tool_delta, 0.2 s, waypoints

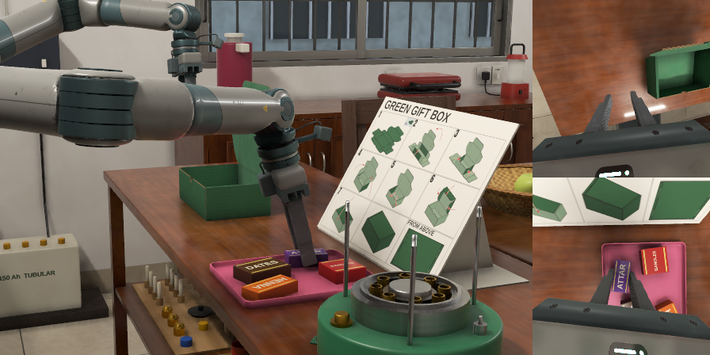R 69 414 1316, 25 97 5, 18 0 -98, 34. L -192 277 1983, 6 98 -17, 34 -17 -92, 44. Camera 439, 0 21 98, 100 0 0

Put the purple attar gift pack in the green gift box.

R509497464500500500495 L500500500
